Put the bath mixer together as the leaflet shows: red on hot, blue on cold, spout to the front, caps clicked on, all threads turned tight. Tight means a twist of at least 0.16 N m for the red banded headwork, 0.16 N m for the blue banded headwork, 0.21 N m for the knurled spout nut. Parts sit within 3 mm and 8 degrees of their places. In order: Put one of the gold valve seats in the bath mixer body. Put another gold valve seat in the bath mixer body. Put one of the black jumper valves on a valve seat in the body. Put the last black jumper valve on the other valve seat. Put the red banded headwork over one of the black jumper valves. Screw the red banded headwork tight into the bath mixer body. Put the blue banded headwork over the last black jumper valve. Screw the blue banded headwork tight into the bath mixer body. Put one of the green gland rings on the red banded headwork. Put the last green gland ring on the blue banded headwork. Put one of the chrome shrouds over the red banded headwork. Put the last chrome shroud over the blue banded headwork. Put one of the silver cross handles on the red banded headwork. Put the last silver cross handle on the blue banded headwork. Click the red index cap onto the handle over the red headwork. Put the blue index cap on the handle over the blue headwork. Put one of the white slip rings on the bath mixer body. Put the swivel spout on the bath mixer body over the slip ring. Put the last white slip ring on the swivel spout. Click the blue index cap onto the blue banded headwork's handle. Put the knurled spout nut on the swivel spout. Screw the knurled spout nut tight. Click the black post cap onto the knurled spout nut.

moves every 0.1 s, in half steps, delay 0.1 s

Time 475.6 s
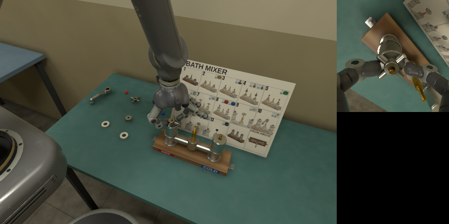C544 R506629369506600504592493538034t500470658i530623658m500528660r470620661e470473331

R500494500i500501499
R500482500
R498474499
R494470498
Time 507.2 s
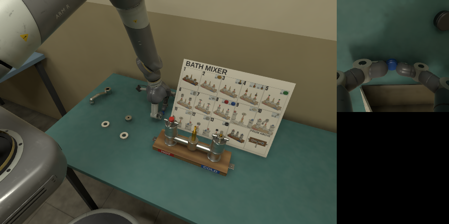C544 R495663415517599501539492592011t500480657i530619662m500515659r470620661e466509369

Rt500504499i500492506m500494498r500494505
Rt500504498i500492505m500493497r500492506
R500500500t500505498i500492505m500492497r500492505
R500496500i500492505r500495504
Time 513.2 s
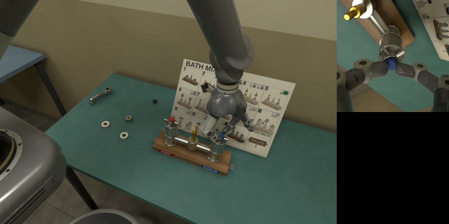C544 R547625352511599490587496550010t500481657i530596676m500514659r470602674e483482327

hold
hold
R500512500
R500506500
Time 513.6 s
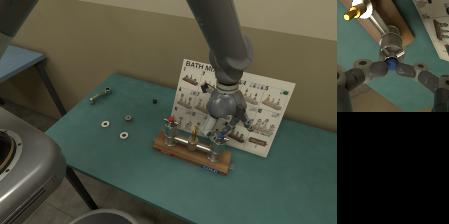C544 R547625352511599490587496550010t500481657i530596676m500514658r470602674e484482327

R499502497
R499500497
R500498500
R500498500
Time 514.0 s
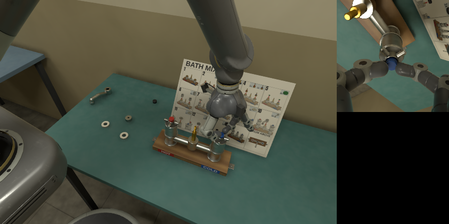C544 R547624352510599489587496550010t500481658i530596676m500514659r470602674e483482326

R500496500
hold
hold
Rt500507496i500499500m500489494r500505497
Rt500502499m500496498r500502499
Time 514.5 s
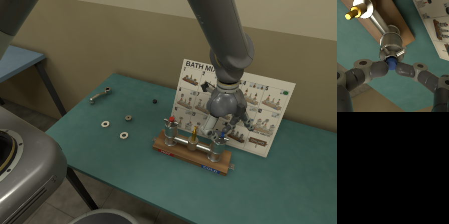C544 R547624352510599489587496550009t500481658i530596676m500514659r470602674e483481326

Rt500499500i500501500m500501500r500501500
Rt500498500i500501500m500502500r500499500
Rt500496500m500504500
Rt500495500i500501499m500506500
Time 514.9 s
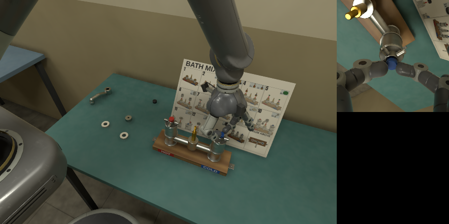C544 R547624352510599489587496550013t500479658i530596676m500516660r470601674e483481326

Rt500494500i500515492m500508500r500511493
Ri500517490r500516489
Ri500516490r500515489
Ri500508494r500513490
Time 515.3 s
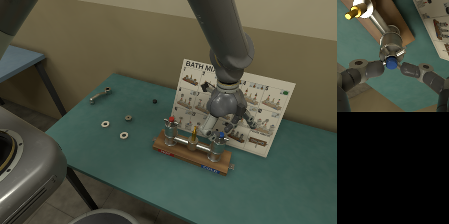C544 R547624352510599489587496550025t500474658i530610669m500523660r470612667e483481326

Ri500508494r500510492
Ri500514489
Ri500513489
Ri500509492
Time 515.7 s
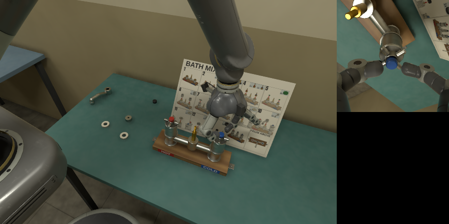C544 R547624352510599489587496550027t500473658i530618663m500523660r470624658e483481326

Rr500501499
Ri500504496
hold
R500498500
R500490500
R496480499
